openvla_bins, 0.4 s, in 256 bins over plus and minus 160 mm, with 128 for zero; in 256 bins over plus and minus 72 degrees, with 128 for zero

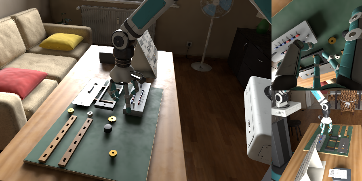R -56 26 887, -5 85 53, -100 -8 3, 37, tips 0 -27 147, 113 -36 129, 16 21 147, -16 22 147, -111 -36 131. Base. Camera 591, 5 -85 -53

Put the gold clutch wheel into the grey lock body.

100 166 105 129 122 124 73 128 125 128 128 128 128 129 130 128 127 130 128 128 128 128 128 128 128
